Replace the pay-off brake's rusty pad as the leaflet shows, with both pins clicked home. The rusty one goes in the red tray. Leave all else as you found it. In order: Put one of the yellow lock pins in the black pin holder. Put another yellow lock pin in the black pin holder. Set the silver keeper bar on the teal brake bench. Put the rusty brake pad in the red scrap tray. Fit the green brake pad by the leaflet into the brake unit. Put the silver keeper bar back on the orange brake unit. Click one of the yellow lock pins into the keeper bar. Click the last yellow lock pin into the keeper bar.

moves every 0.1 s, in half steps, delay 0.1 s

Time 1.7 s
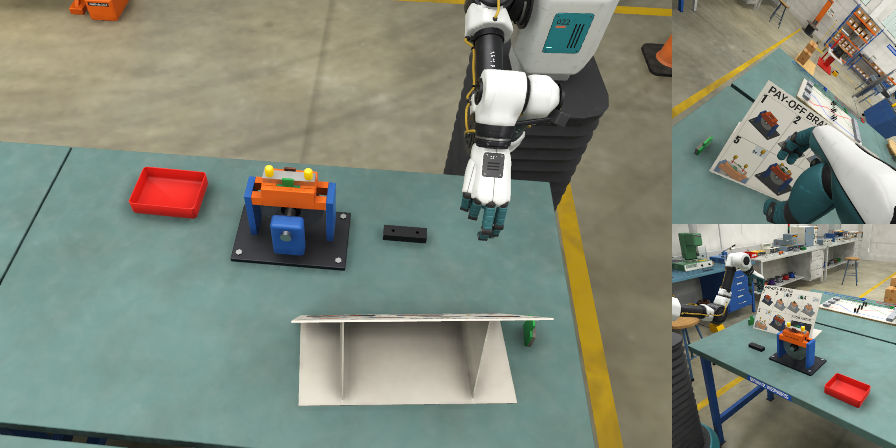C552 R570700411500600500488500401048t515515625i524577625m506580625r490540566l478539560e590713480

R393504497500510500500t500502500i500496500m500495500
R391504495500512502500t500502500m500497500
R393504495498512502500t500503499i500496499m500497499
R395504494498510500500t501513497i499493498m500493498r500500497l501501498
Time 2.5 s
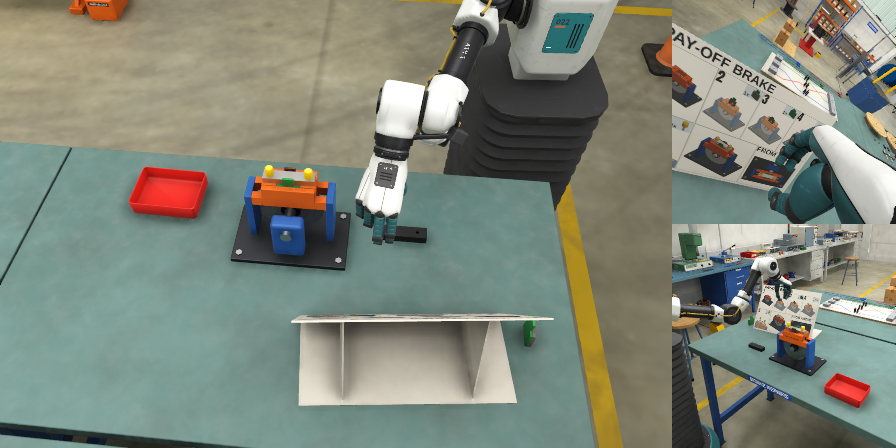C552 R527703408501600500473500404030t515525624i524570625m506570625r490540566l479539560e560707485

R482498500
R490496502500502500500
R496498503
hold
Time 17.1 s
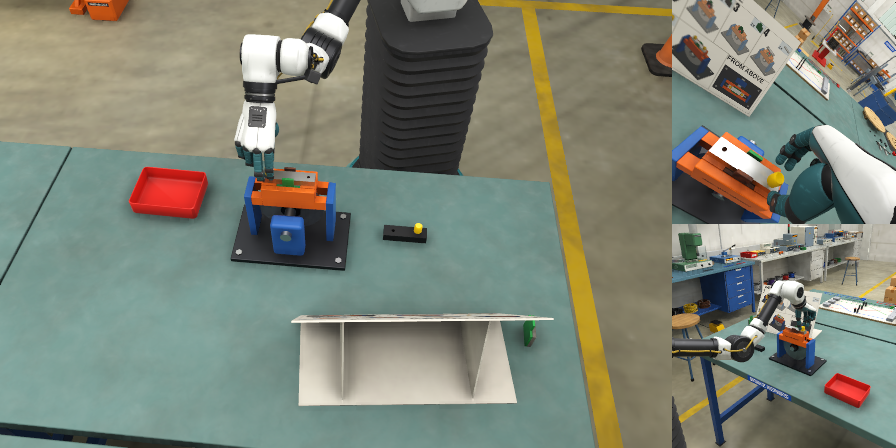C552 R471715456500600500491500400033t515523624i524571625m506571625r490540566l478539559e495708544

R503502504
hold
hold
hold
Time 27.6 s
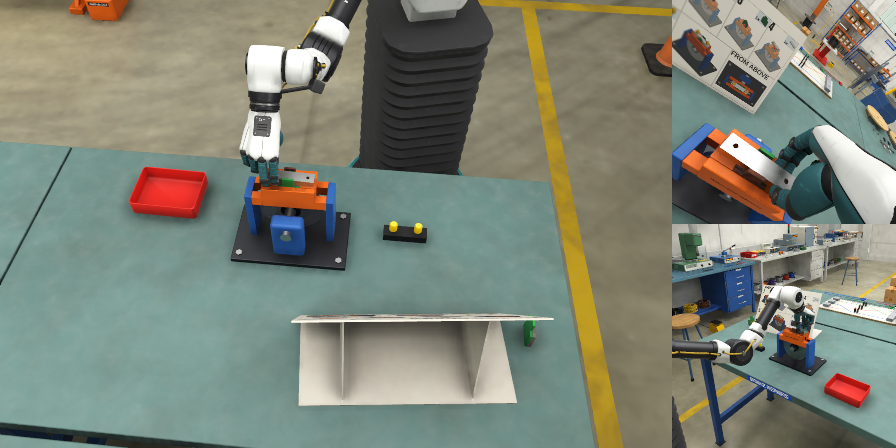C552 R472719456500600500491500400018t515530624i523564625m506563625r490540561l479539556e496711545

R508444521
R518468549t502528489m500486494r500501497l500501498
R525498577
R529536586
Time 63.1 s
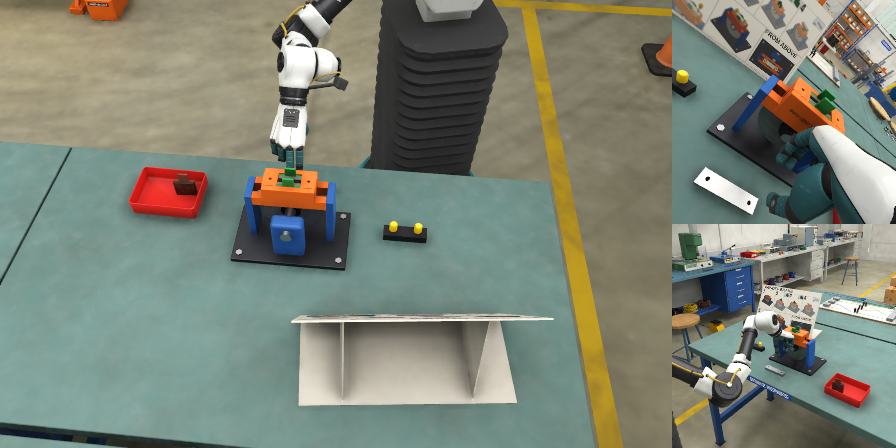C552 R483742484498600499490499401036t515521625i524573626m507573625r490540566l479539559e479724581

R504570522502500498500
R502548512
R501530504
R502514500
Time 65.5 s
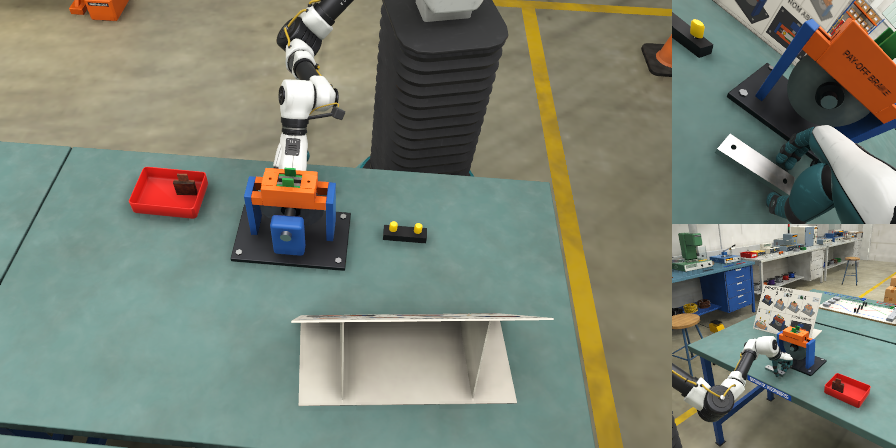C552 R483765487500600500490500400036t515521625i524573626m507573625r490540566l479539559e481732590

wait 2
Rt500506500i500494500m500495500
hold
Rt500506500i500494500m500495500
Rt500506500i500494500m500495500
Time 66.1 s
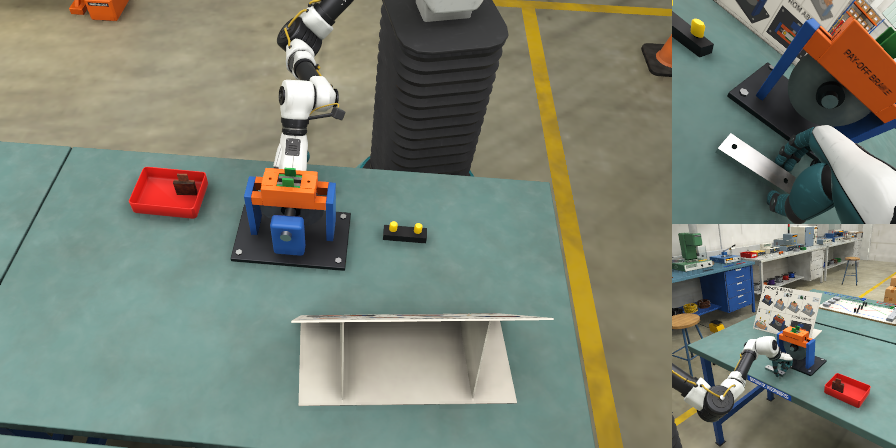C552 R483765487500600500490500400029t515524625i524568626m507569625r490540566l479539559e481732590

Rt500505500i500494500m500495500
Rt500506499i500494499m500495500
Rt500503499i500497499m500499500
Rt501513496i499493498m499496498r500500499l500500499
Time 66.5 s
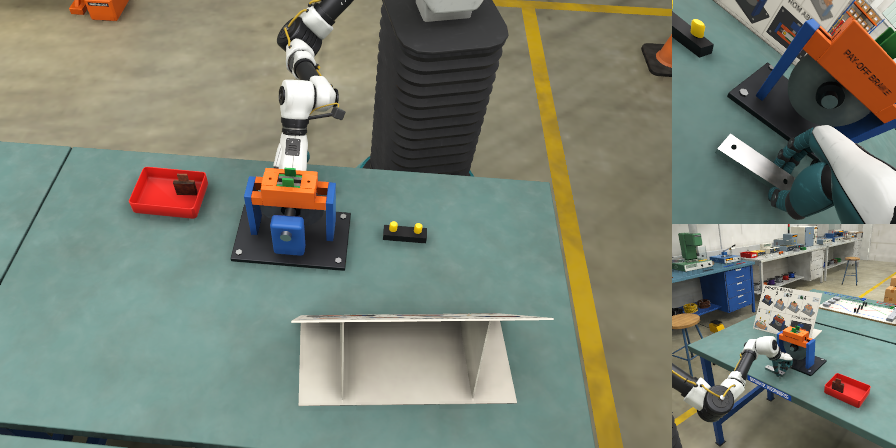C552 R483765487500600500490500400021t515527625i524563626m507564625r490540566l479539559e481732590

Rt502524492i498489496m499491496r500500497l500500498
Rt503531488i497485494m499487494l501500497
R502486502t504529489r500500497
R502466502r500500497l501501497
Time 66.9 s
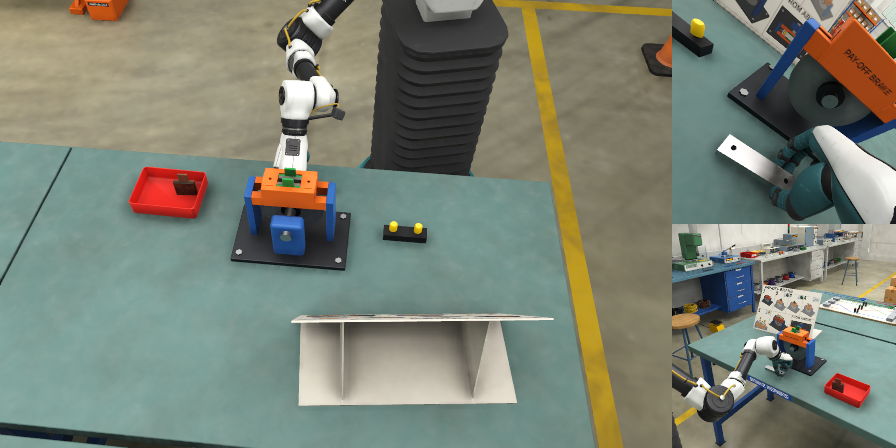C552 R483766487500600500490500400019t514529624i524563625m506564625r490540563l479539557e481732590

R499440496i498485495r500500497
R498420488496500501500r500500497l500500498
R494404479494500499500r500500497l500500498
R492392471492500500500
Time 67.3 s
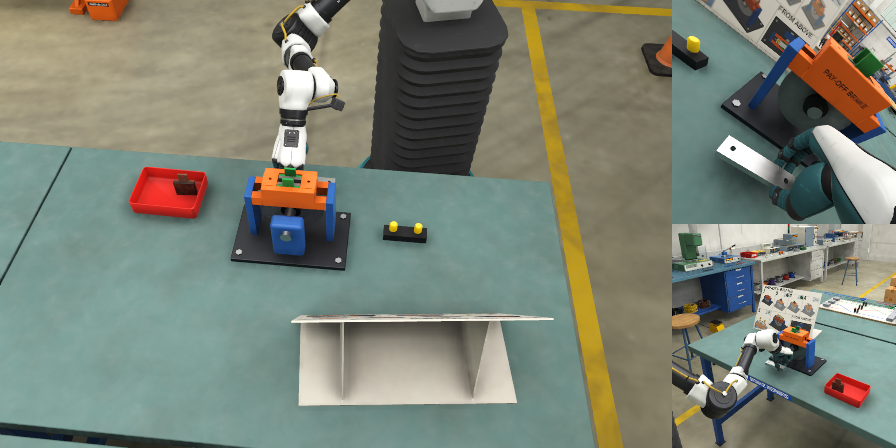C552 R483756486500600499490499400018t515530624i524563625m506563625r490540560l479540554e478728588

R490386467490500500500
R489386465490500500500r499501498l500501499
R489388463489500498500
R488390460489498498500
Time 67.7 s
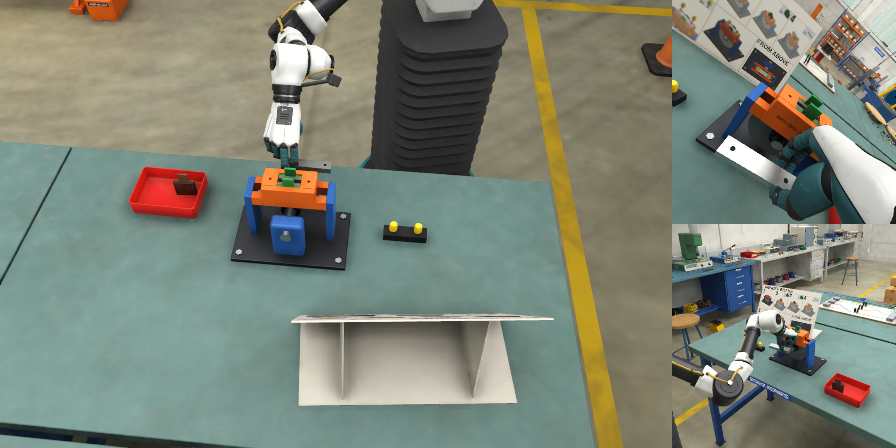C552 R480733479500600493490493401018t515530624i524563625m506563625r490540558l479540552e477721580

R484396450486500501500r500502499l500501499
R480410439482500500500
R476434431480500500500
R474464432480500500500
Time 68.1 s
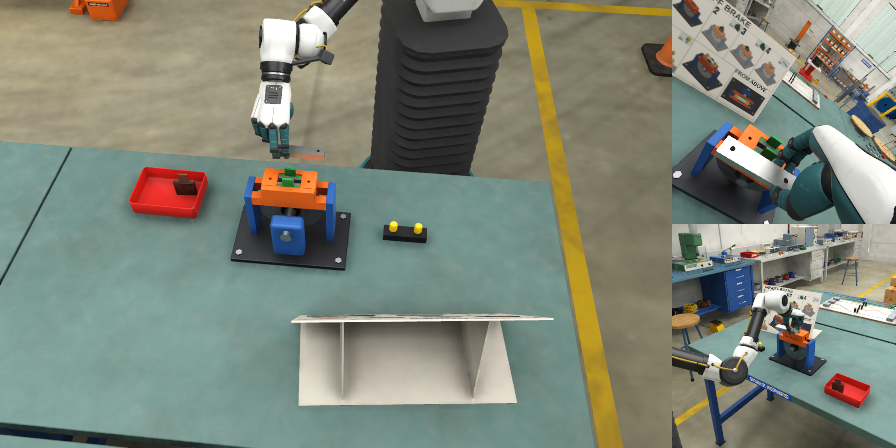C552 R477713468501599483491483402018t515530624i524563625m506563625r490542556l478542551e485717564

R481494447484500501500
R491514475
R499520496494502501500
R501512504
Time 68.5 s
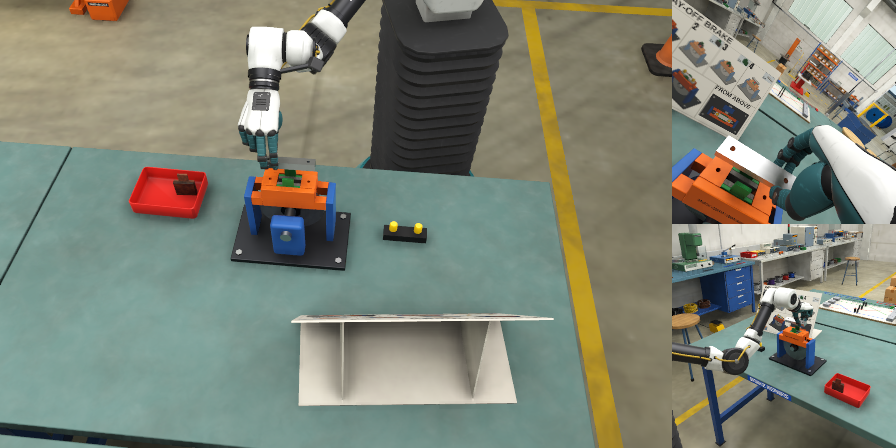C552 R473710456502596473491474404018t515529624i524563625m506563625r490543556l478542551e491714557

R501504504
R502498502
hold
hold
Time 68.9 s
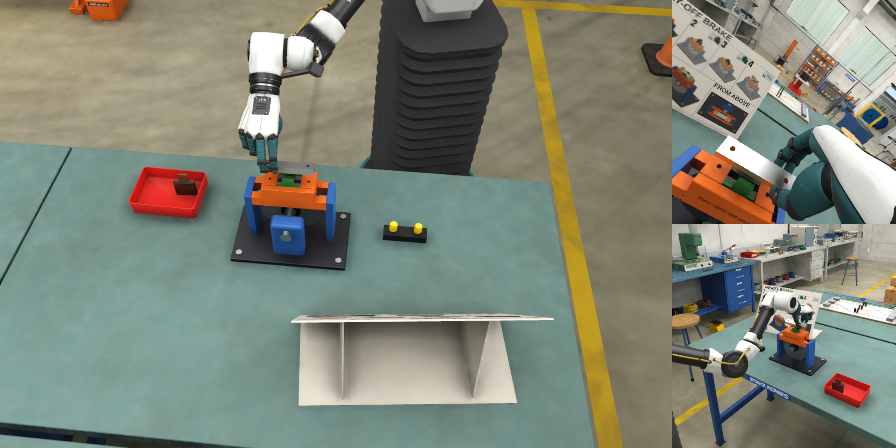C552 R472713456501596472490472404018t515529624i524563625m506563625r490543556l478542551e490716558

hold
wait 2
R501494506
hold
hold
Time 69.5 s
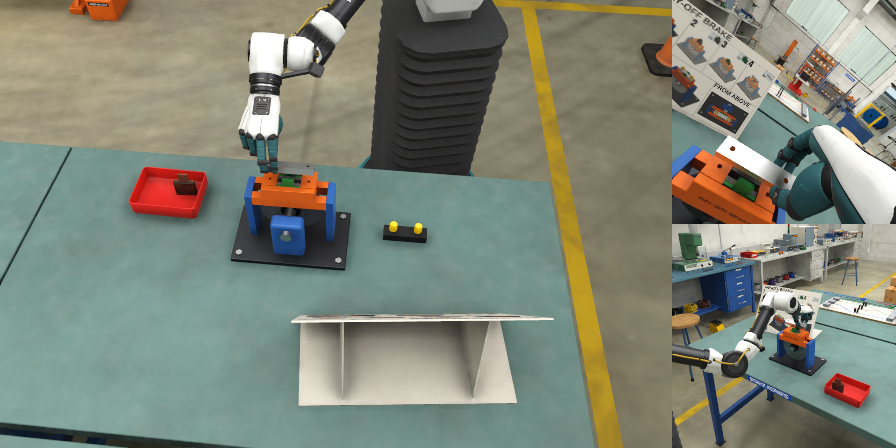C552 R472712456501596472490472404018t515529624i524563625m506563625r490543556l478542551e490716558

hold
R503502504500500498500
R502508502500502498500
R500512502
R501510504502500500500
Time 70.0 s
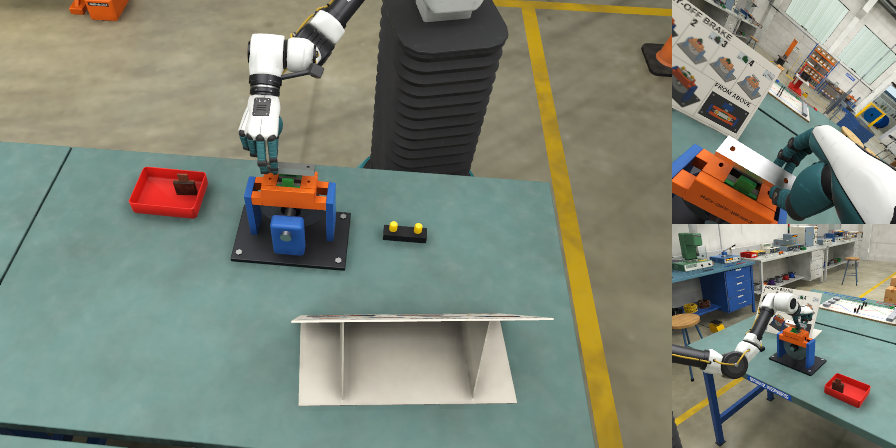C552 R472714456502596472490472405018t515529624i524563625m506563625r490543556l478542551e490717559

R501506506508500498500
R503500504516500499500
R502498500524500497500
R503500495530500496500i497484494
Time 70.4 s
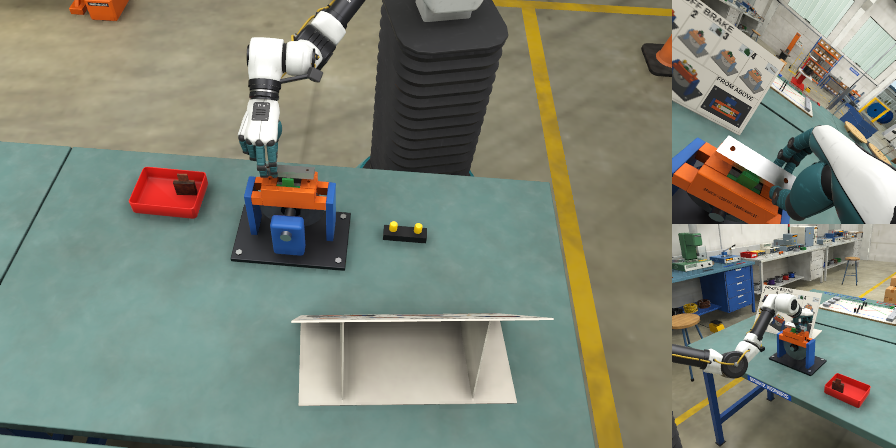C552 R472716457502597477489478403018t515529624i524563625m506563625r490543556l478542551e492716557

R503504495530500498500
R503508495524500499500
R502512500514500499500
R503514504
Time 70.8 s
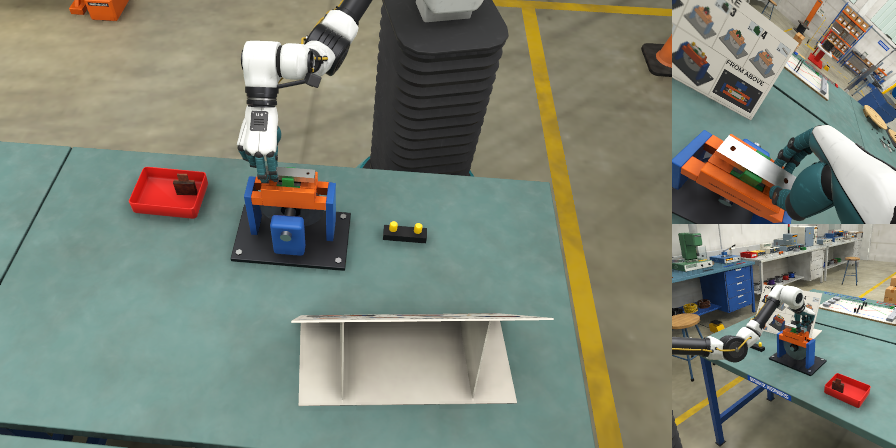C552 R472718456505600497489498401018t515530624i524563625m506563625r490543556l478542551e500707546

R501508504
hold
hold
hold
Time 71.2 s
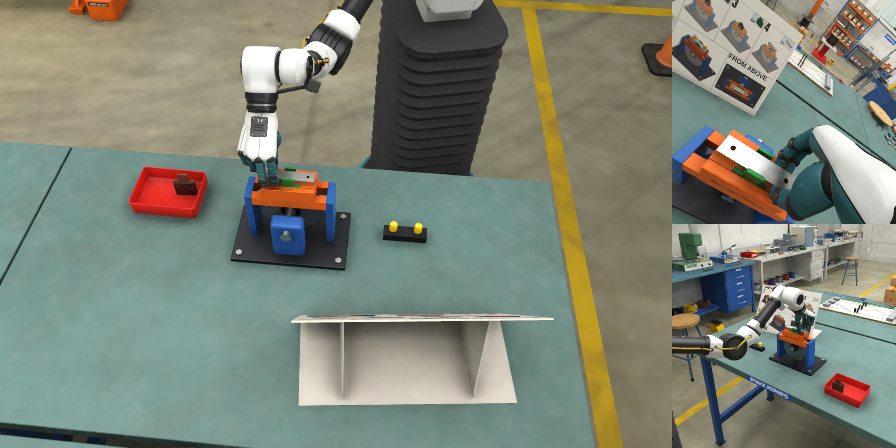C552 R472721456505600500489500401018t515529624i524563625m506563625r490543556l478542551e501707546

Rt502515496i499492498m500494498
R503496504t500501500i500500501m500499500
Rt500498500i500502500m500502500
R503492504t500496500i500504500m500504500
R503476504t500494499i500508499m500507500r500499502l500499501
R507456503r500497503l501497503
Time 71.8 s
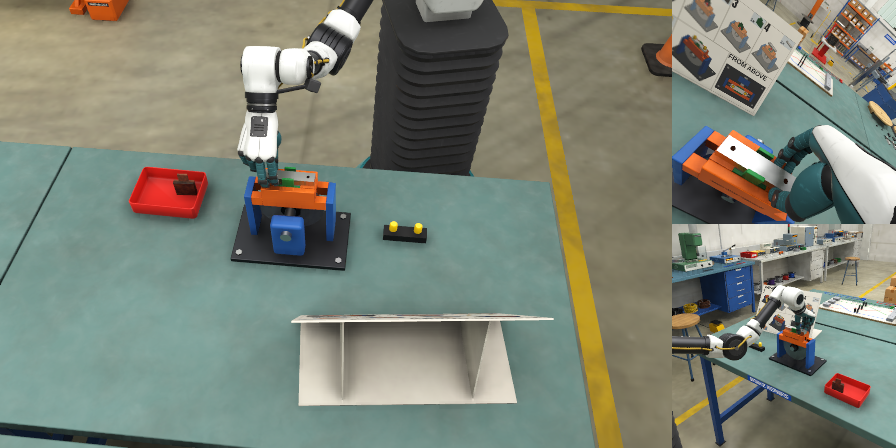C552 R472720456505600500489500401024t515526625i524565626m506566625r490543556l478542551e501707545

R521448502t500498500i500503500m500503500r500498506l501498505
R543454500500500502500r500499504l500499503
R575472497r500500503l500500502
R597490497500498502500r500500502l500500502
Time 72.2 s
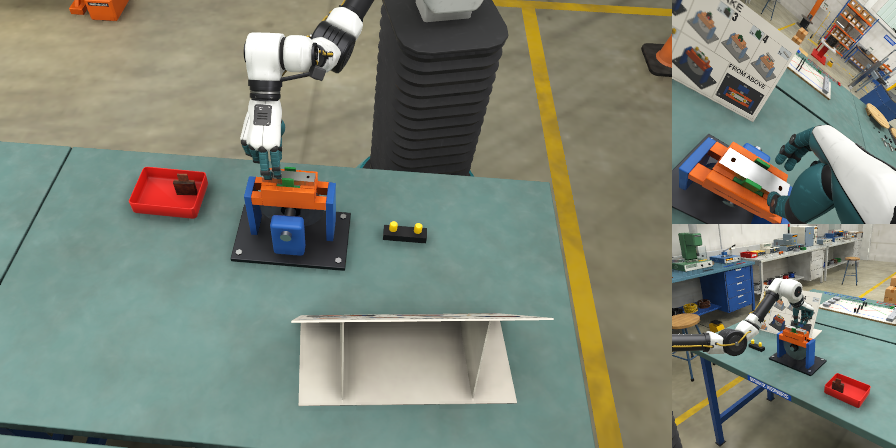C552 R476712456505600499489500401034t514522624i524571626m506571625r490540561l479539555e504704543

R609502497500498502500r500500502
R611508496r500500502l501500502
R607522497500500502500r500500502
R602538498500498502500r500500502l500500502
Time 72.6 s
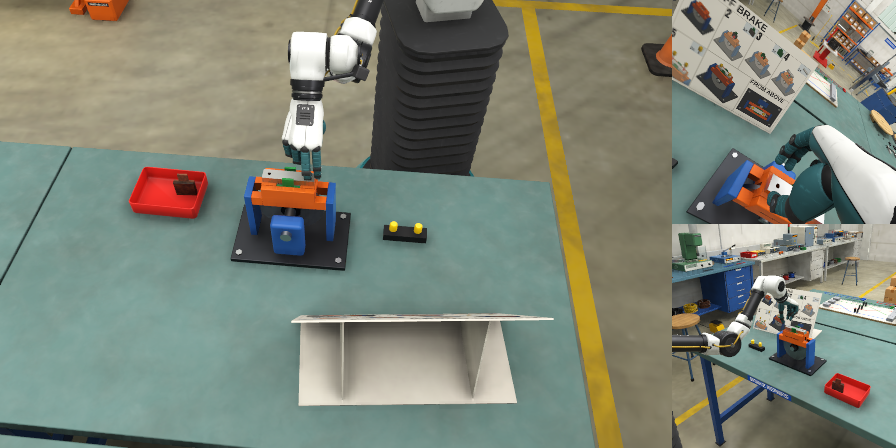C552 R497712454503600499490500401033t514522624i524571626m506571625r490540564l478539558e515710541

R593554498500498502500
R585564497l500500501
R581572498500500502500
R577574497
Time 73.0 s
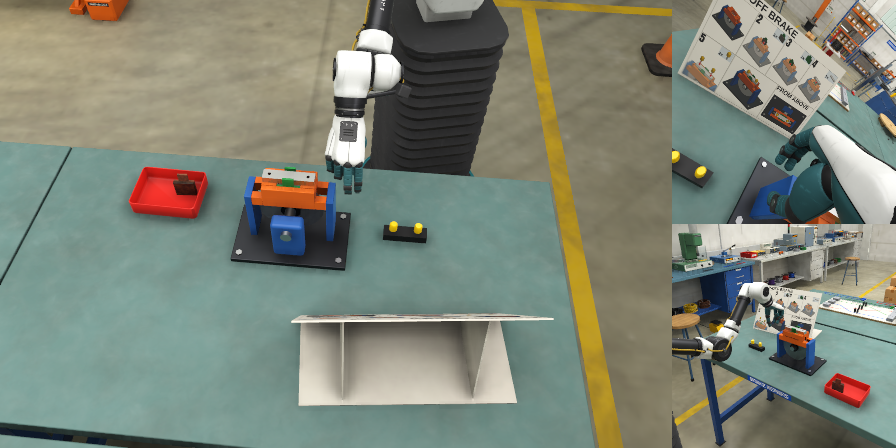C552 R517723453502600500490500400033t514522624i524571626m506571625r490540566l478539559e528720542

R577576497500498502500
R575576499
R565570499
R547560499
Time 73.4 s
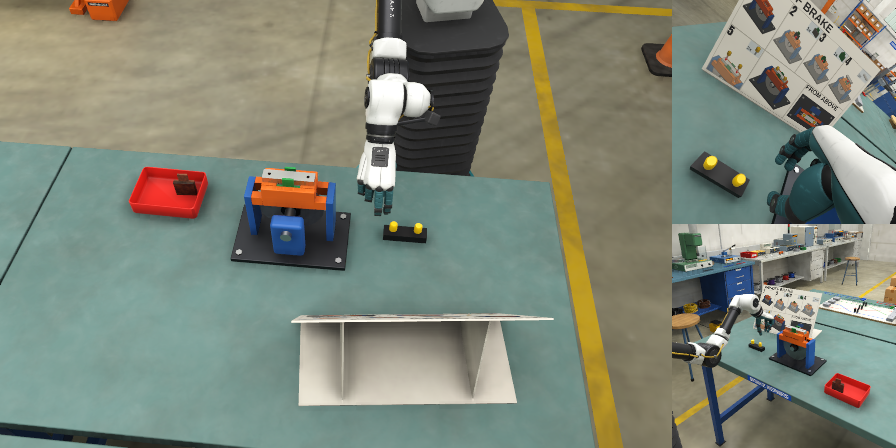C552 R533740453500600500491500400033t514522624i524571626m506571625r490540566l479539559e540729546

R525544501
R511528502
R502514502
R500504502
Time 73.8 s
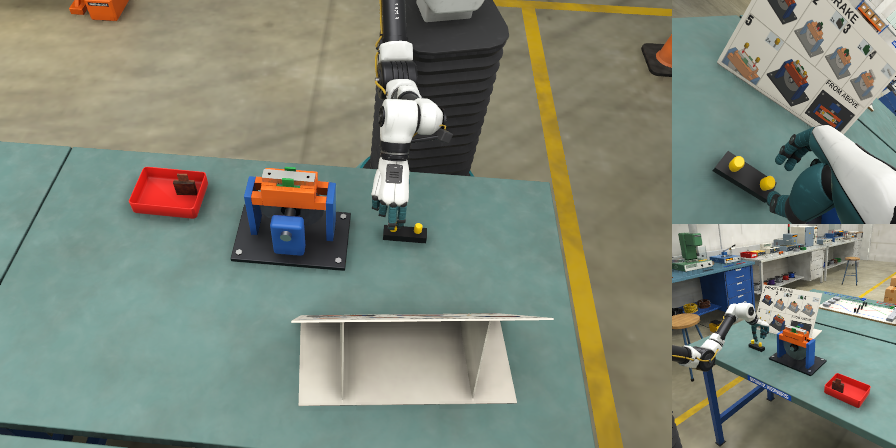C552 R539750452500600500491500400033t514522624i524571626m506571625r490540566l479539559e544733550

R501500504
hold
hold
R500510502
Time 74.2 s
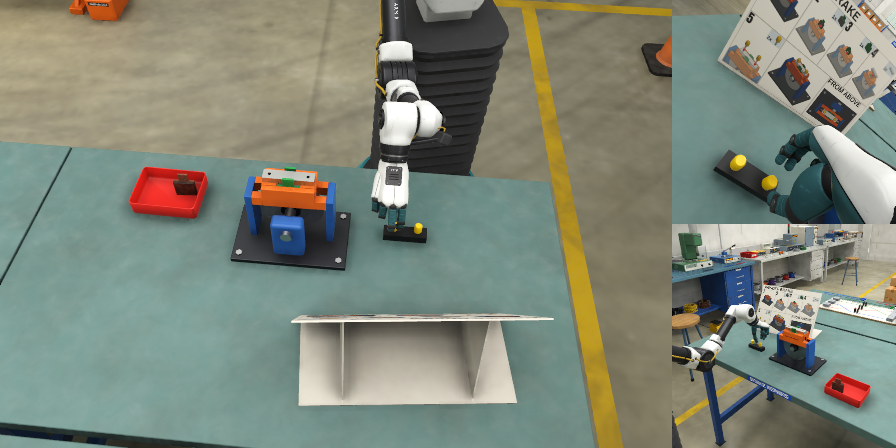C552 R539751452501600500491500400033t514522624i524571626m506571625r490540566l479539559e544733550

R500524502
R501530504
R500522502
R502512502
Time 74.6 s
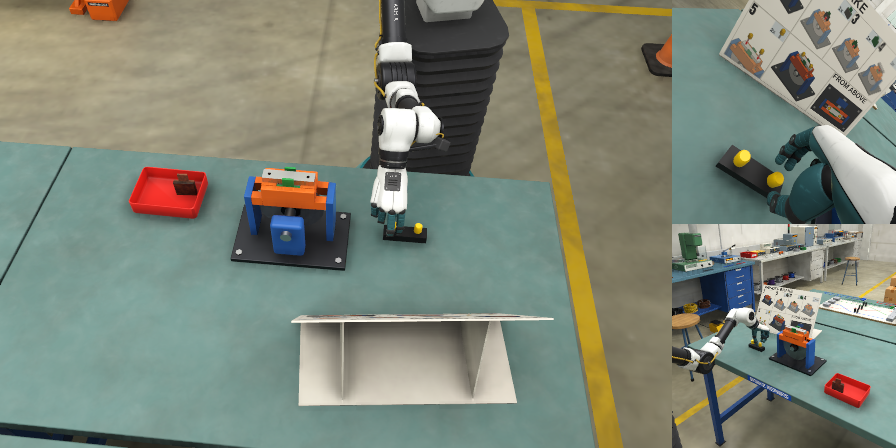C552 R539757452500600500491500400033t514522624i524571626m506571625r490540566l479539559e544735551

R502506502
hold
R501498504
hold
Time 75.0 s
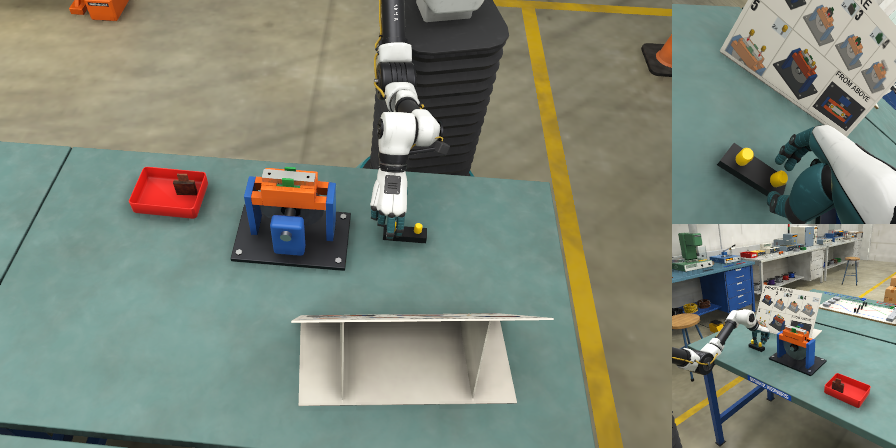C552 R539758452501600500491500400033t514522624i524571626m506571625r490540566l479539559e544735552

hold
hold
hold
R502496500
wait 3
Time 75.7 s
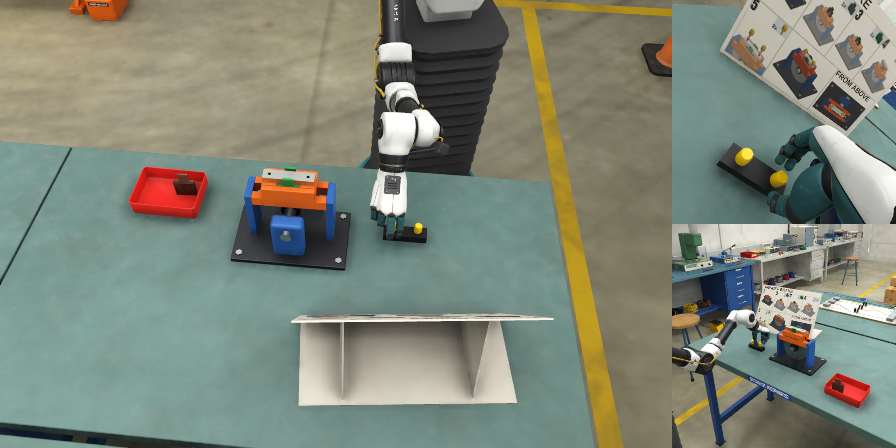C552 R539758452501600500491500400033t514522624i524571626m506571625r490540566l479539559e544735552

Rt501505500i500494500m500496500
hold
Rt500505500i500494500m500496500
Rt500504500i500494500m500496500
Rt500504500i500494500m500496500
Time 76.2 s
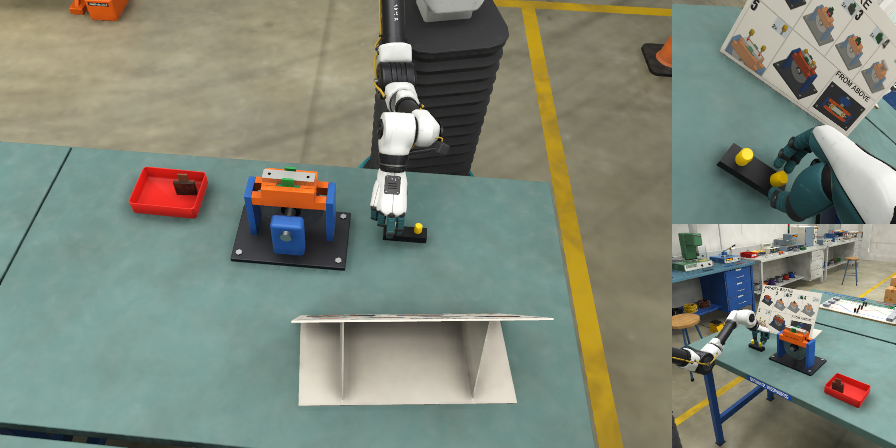C552 R539758452501600500491500400022t515528624i524564626m506566625r490540566l479539559e544735552

R500496502t500504500i499493499m500496500
Rt500504500i499493499m500496500
Rt500504500i500494500m500496500
Rt500499500i500501500m500496500
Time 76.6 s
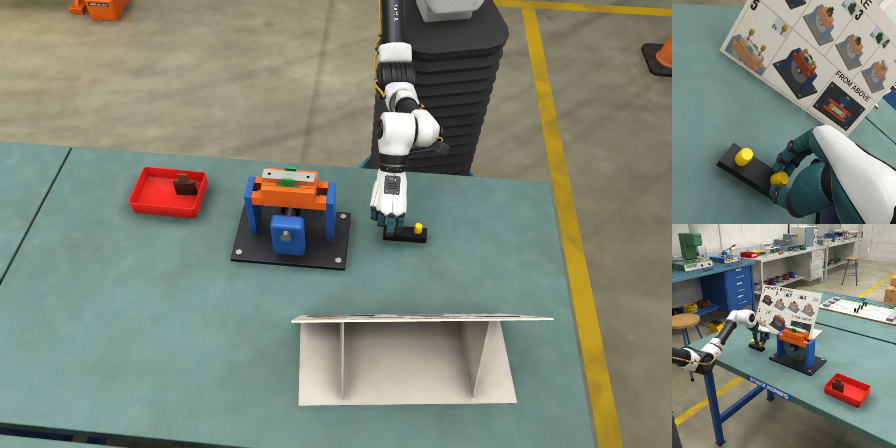C552 R539758452501600500491500400013t515531625i524557626m506561625r490540566l479539559e544735552

Ri500501499m500495500
Rt500504499i499497499m500500499
Rt501513497i499492499m500498499r500500499l500500499
Rt501518495i498490498m500496498r500500497l501500497
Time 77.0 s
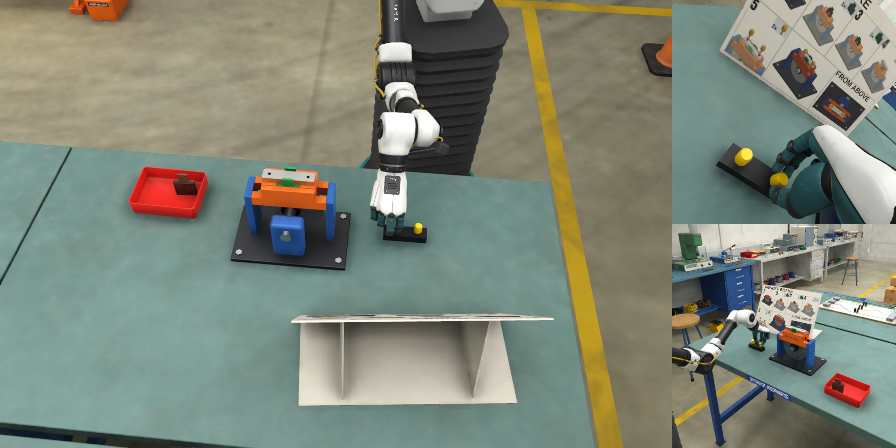C552 R539758452501600500491500400012t515531625i524557626m506559625r490540566l479539559e544735552

Ri498491497m500494497
R502488502i498490496m500493497r500500497l501501497
R502470502t502515495r500500497l501501497
R498450502t503516495m499493497r500500497
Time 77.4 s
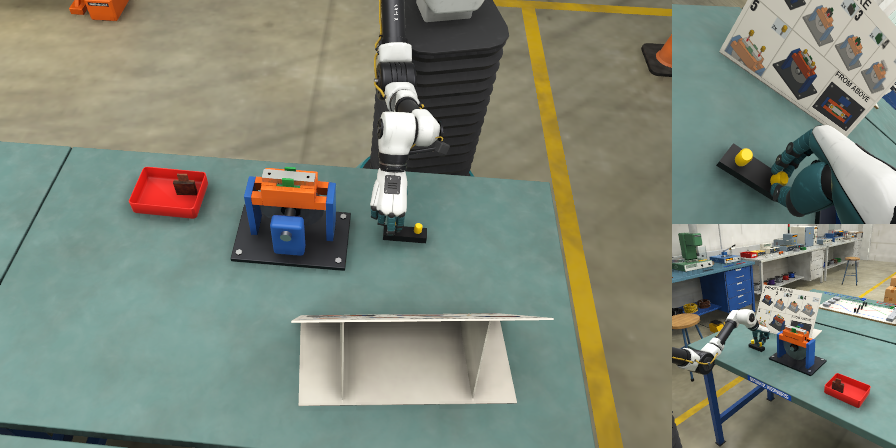C552 R539757452501600500491500400009t514533624i524555626m507559625r490540562l479540556e544735552

R493438504r500500497l500500498
R476428505r500501497l500500498
R456420505t503517495l500500498
R440412506m500492497r500501498l500501498
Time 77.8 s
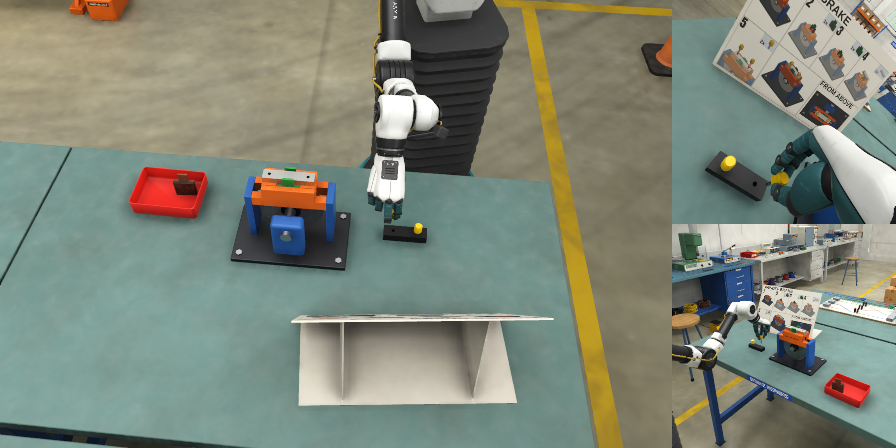C552 R535745452500600500491500400009t514533624i525555626m506559625r490540558l479540553e543732549

R434412505t504518494i497490496
R432412507r499501499
R432410507l500501499
R434412507t504519494m499491496r500501499
